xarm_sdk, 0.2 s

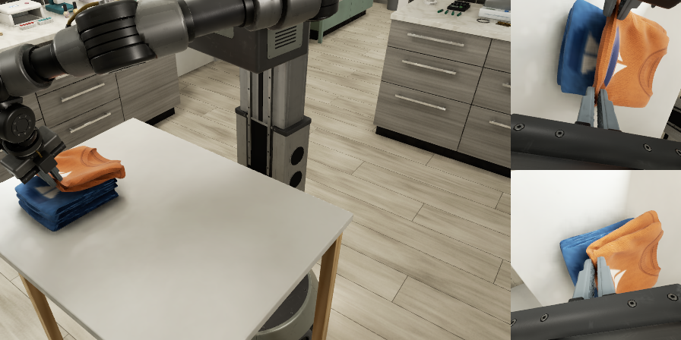R 538 -184 119, -33 3 -94, -94 -12 32, 7. L 524 -68 120, -29 -24 -92, -94 -12 33, 7. Base. Camera 775 799 702, -58 -57 -58, -70 72 0
right.set_servo_cartesian([538.2, -184.2, 118.6, 161.2, 3.9, -83.9])
right.set_gripper_position(53)
left.set_servo_cartesian([523.6, -68.2, 120.2, 160.5, -11.2, -79.1])
left.set_gripper_position(51)
base.move(0.0, 0.0, 0.0)

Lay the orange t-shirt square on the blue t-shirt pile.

right.set_servo_cartesian([552.7, -183.4, 104.5, 158.7, 3.7, -84.0])
right.set_gripper_position(59)
left.set_servo_cartesian([538.1, -66.5, 106.2, 158.4, -11.3, -78.3])
left.set_gripper_position(55)
